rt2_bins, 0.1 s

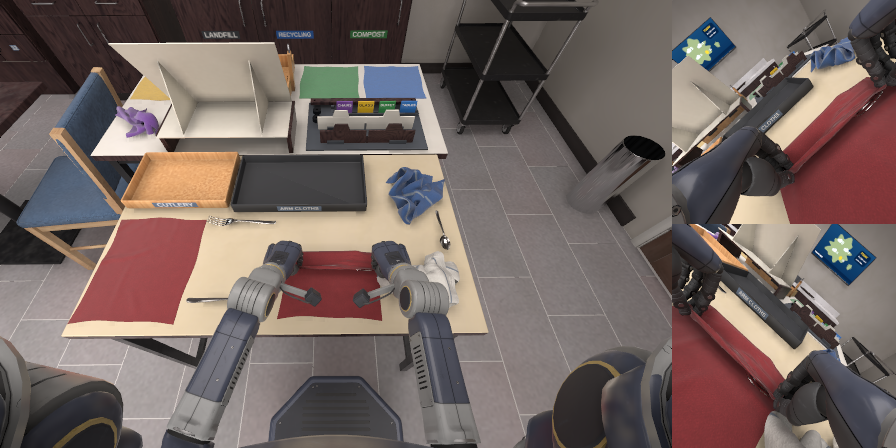R 426 -104 31, 21 5 -98, 95 20 22, 0, tips 15 38 124, 21 49 125, 4 47 125, -12 47 122, -28 49 110. L 430 102 26, 22 -5 -97, -95 20 -22, 0, tips 15 -41 125, 21 -54 126, 4 -50 126, -13 -47 122, -28 -49 110. Base. Head 0 56. Camera 102 0 707, 56 0 -83, 0 -100 0

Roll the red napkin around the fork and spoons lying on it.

0 127 128 127 128 128 128 255 128 128 128 128 128 128 128 128 128 128 128 128 128 128 128 128 128 127 128 129 128 255 128 128 128 128 128 128 128 128 128 128 128 128 128 128 128 128 128 128 128 128
